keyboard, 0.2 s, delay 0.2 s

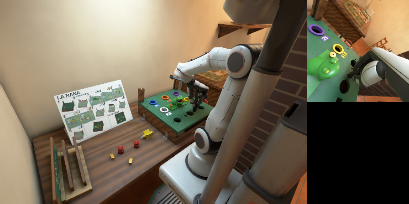R 315 535 879, 16 98 -14, 78 -4 62, 10, tips 21 50 176, 34 81 178, 9 82 178, -14 61 79, -31 60 72. Base. Camera 705, 3 52 85, 100 -5 0

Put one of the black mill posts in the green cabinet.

> f4 x10
